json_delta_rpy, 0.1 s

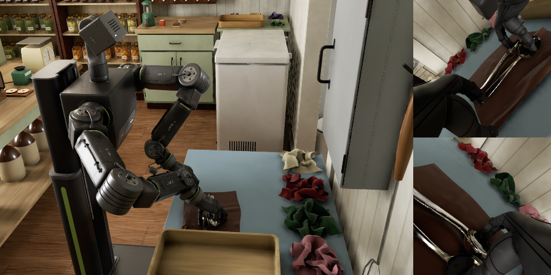R 449 -183 775, 1 0 -100, 98 18 1, 60, tips 12 3 105, 20 74 106, 5 77 106, -8 35 49, -18 34 45. L 340 -44 798, 10 0 -99, -99 0 -10, 37, tips 12 -14 104, 20 -64 106, 5 -64 105, -8 -34 56, -18 -33 50. Base. Camera 596 -1253 1675, -13 87 -47, 99 13 -3

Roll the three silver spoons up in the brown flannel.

{"right": {"position": {"x": -0.4, "y": -0.1, "z": 0.0}, "grip": 0.68, "index": {"index_x": 0.0, "index_y": -1.7, "index_z": 0.0}}, "left": {"grip": 0.47}}
